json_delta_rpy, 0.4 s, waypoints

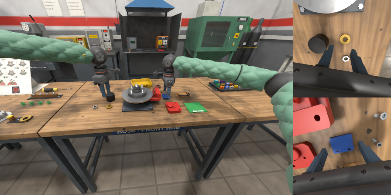R 798 -216 43, 0 0 -100, 100 0 0, 78. L 727 172 99, 0 -1 -100, -96 28 0, 42. Base. Head -6 31. Camera 152 -9 410, 85 -9 -53, -10 -99 0

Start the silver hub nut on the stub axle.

{"right": {"position": {"x": -0.1, "y": 0.7, "z": 0.2}}, "left": {"position": {"x": -12.5, "y": 83.5, "z": -59.3}, "rotation": {"roll": 0.4, "pitch": 0.0, "yaw": -4.9}}}
